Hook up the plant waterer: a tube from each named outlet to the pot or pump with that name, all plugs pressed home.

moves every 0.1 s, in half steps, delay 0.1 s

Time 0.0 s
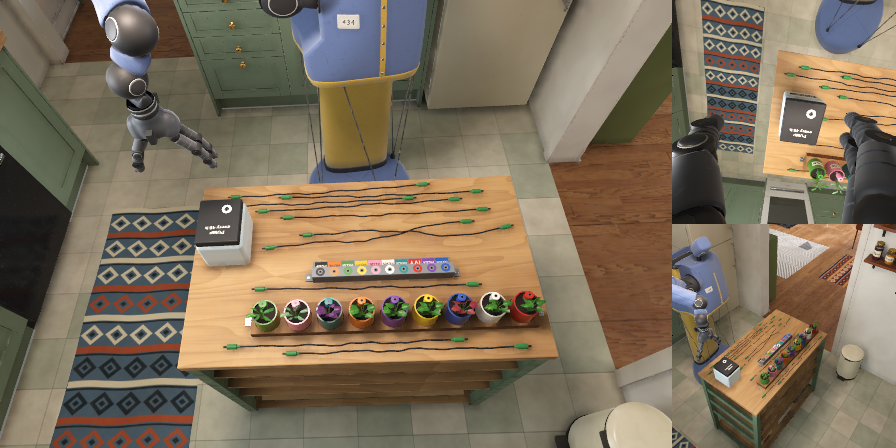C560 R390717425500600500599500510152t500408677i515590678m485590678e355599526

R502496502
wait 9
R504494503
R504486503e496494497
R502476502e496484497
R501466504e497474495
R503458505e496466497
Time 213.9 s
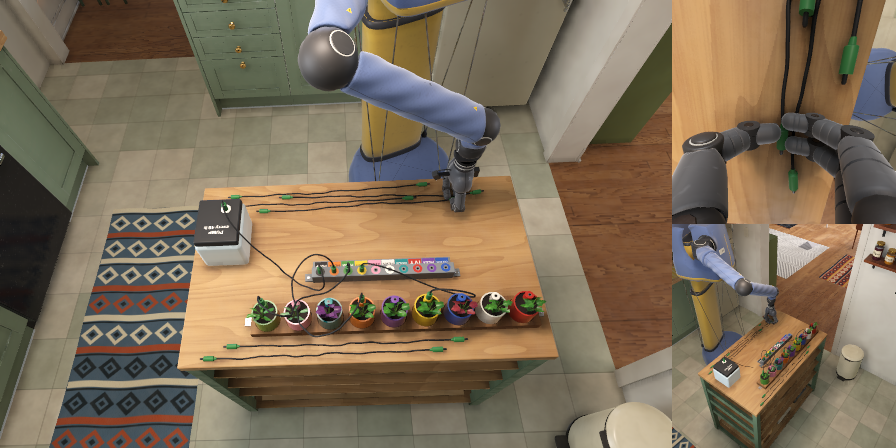C560 R578797442500600500496500600002t500485659i515507661m485512660e490650434

Rt500521485i500482488m500482489
Rt500512492i500493494m500490495
Rt500501498i500506498m500501499
Rt500497500i500510499m500505500
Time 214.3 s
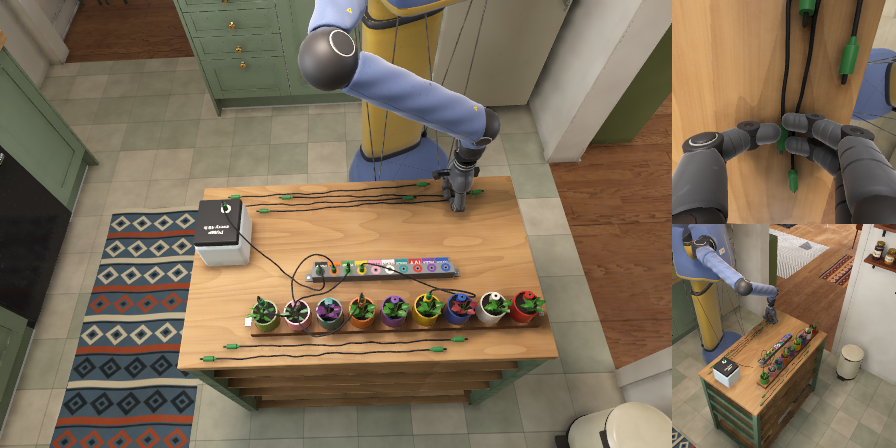C560 R578797442500600500496500600003t500485658i515508660m485513660e490650434

Rt500496500i500511499m500505500
Rt500496501i500509501m500505501
Ri500503501m500504501
Rt500499500
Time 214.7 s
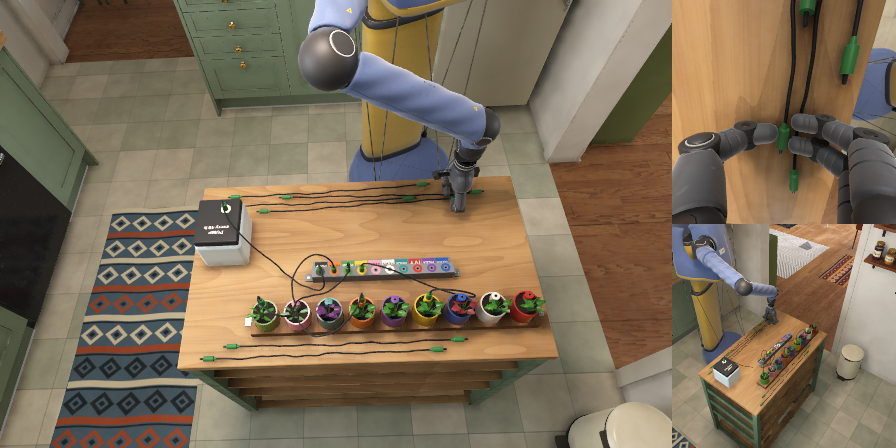C560 R579797442500600500496500600014t500481659i515518660m485517660e490650434

R502496502t500501500
R504496503t500501500
Rt500506500i500495500m500496500
R503498505t500505500m500495500
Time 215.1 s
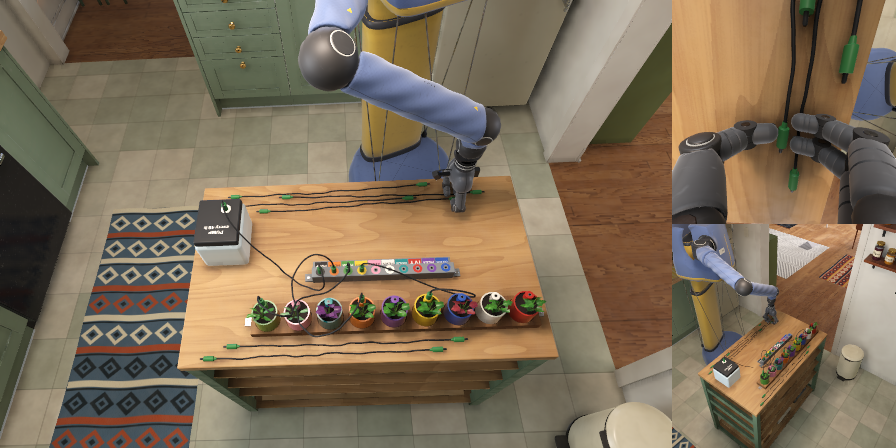C560 R579797442500600500496500600013t500482659i515517660m485518660e491650434

Ri500495500m500495500
Rt500503500i500495500m500495500
Rt500498500i500495500m500500499
Ri500495500m500501500
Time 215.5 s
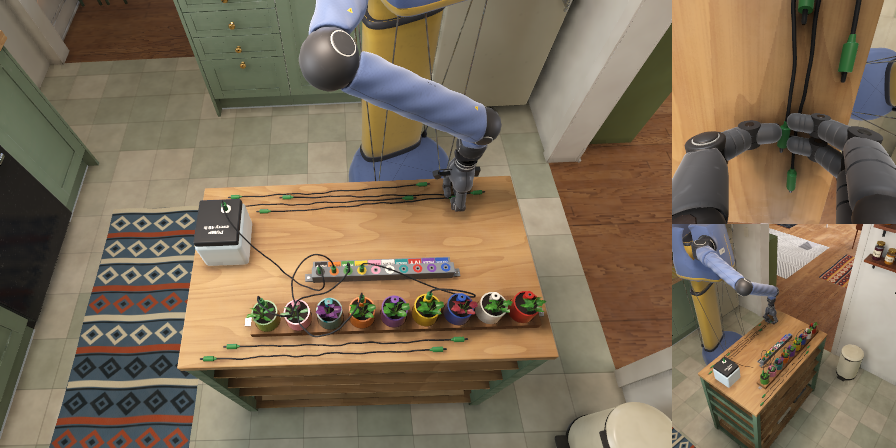C560 R579797442500600500496500600005t500485659i515512661m485514660e491650434

Rt500503497i500497498m500497498
Rt500504498m500496499
hold
R502502502t500504499
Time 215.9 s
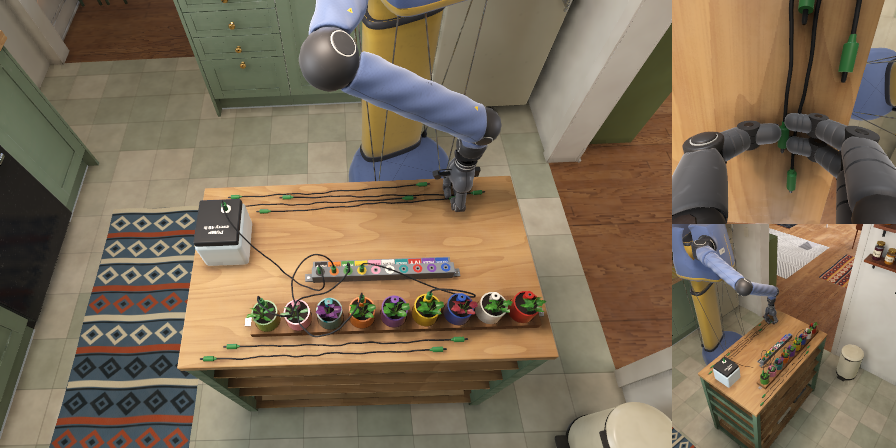C560 R579797442500600500496500600004t500485658i515510660m485514660e491650434

Rt500504498
Rt500505498i500497499m500496499
Ri500497498m500495498
Rt500505497
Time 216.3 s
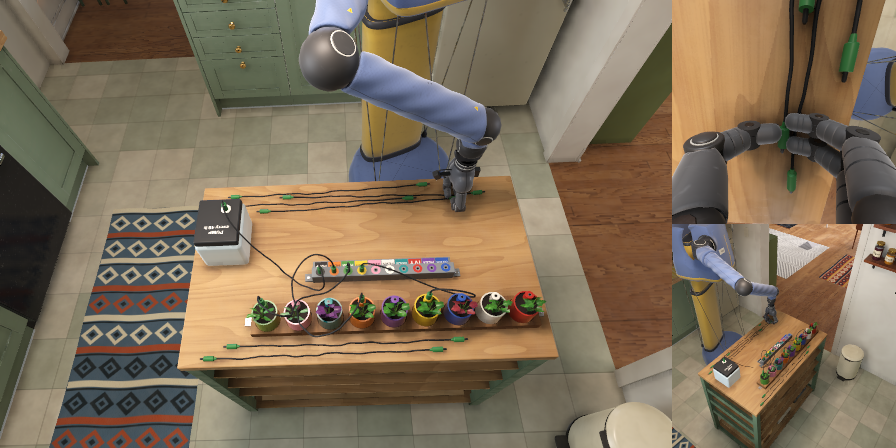C560 R579797442500600500496500600004t500486658i515511660m485514660e491650434

Rt500506497i500496498
R501490504498500498500
R501468504497498495500t500507497m500494498
R494442499491492493500t500507496i500495497m500493497
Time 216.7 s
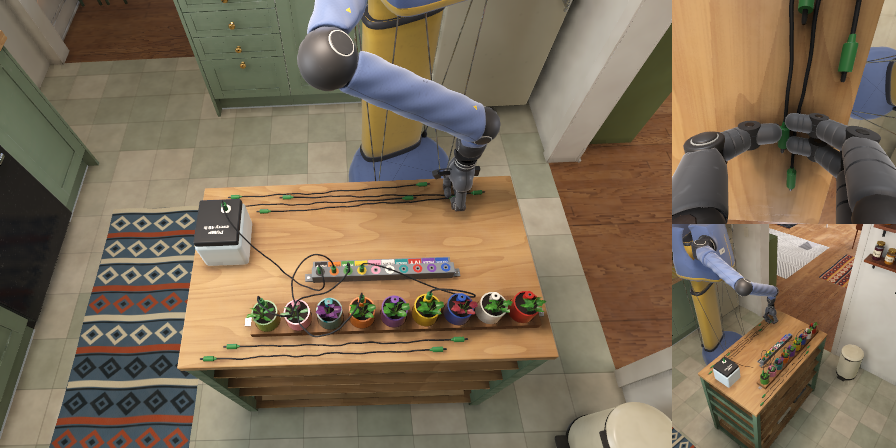C560 R579793442502600498494502600004t500486659i515511660m485514660e488649434

R485420490484480488500
R471418476475466488500t500508495i500494496m500492496e416446522
R452430457465454493500
R439446443455450502500
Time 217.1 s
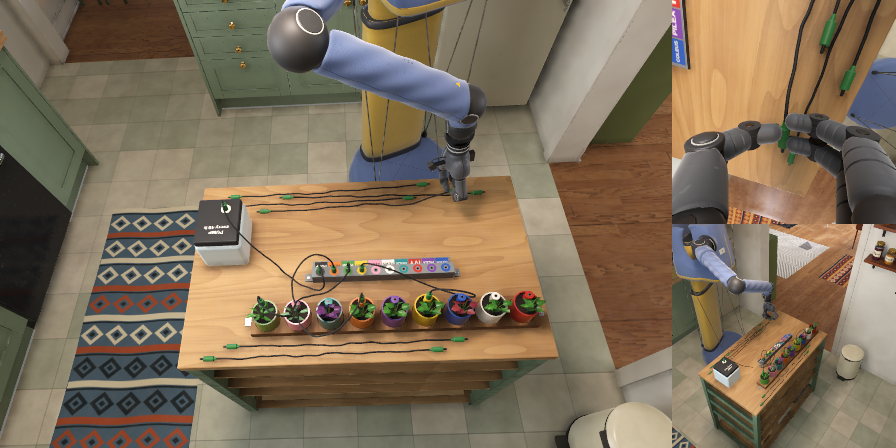C560 R573778436511598482472521594004t500486659i515511660m485514660e471638439

R433456434452452509500t500510494i500493496m500491496e395510544
R427462429449456517500
R421470428448464523500i500492496m500490496e411530546
R421472428447472529500e432532541
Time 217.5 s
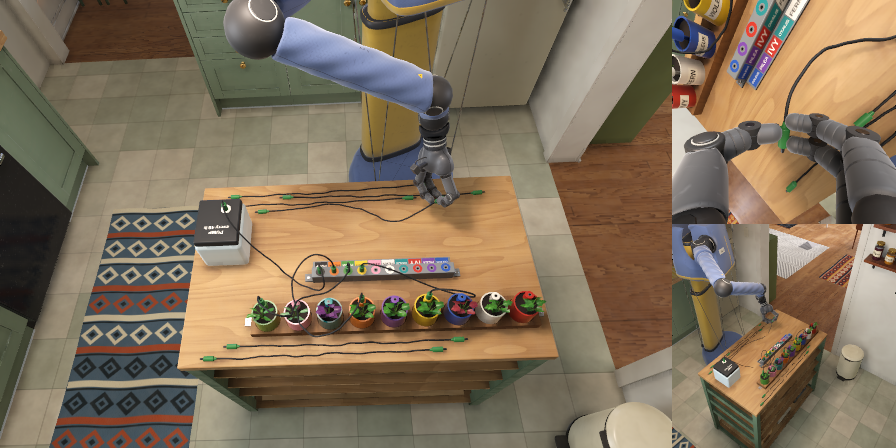C560 R557770419512587452441545567004t500486659i515511660m485514660e451640448

R421478430449482535500t500512493i500491495m500489495e460526523
R419482430446490539500e486516510
R421490432444498539500t500513492i500490494m500488494e509510495
R422498436443500542500
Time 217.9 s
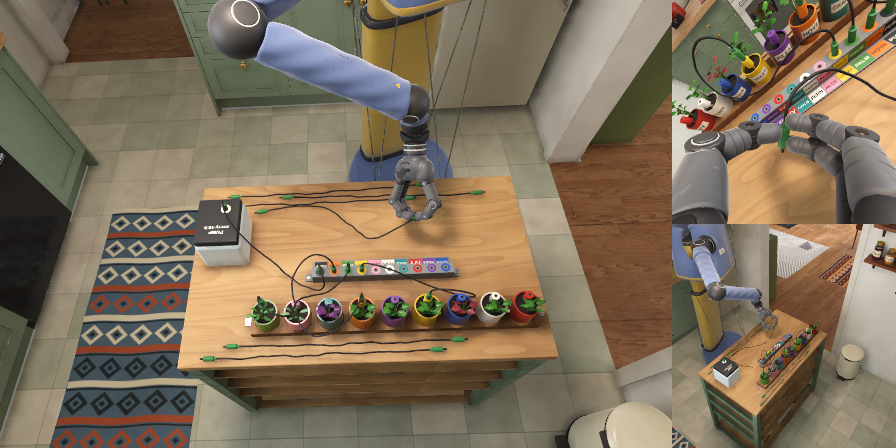C560 R536766401495559420420546539003t500486659i515510660m485514661e447643451

R424504441445500547500
R430510442450498554500t500514491i500489493m500487493
R437520443459496561500e569572469
R449534448468498558500e542612492
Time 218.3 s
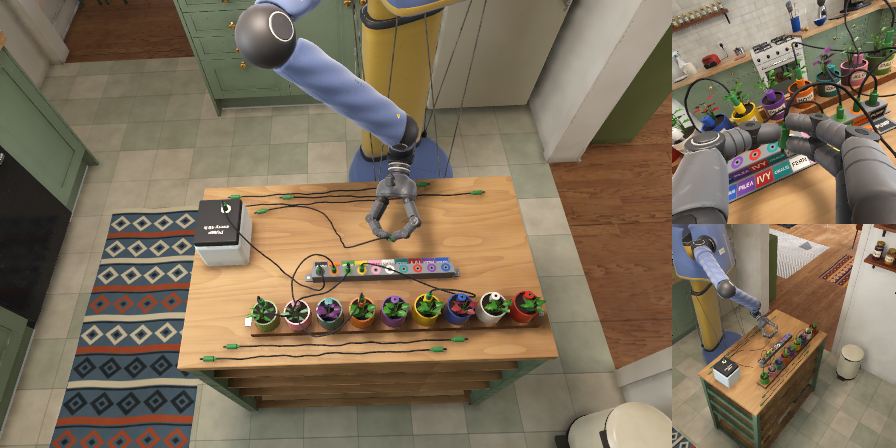C560 R522767388481528406407525526003t500486659i515510660m485514661e463647443

R458544454471500550500t500515490i500488493m500486492e536620499
R473542466477502537500e536594499
R487536478482504524500t500516489i500487492m500485492
R500522488490502511500
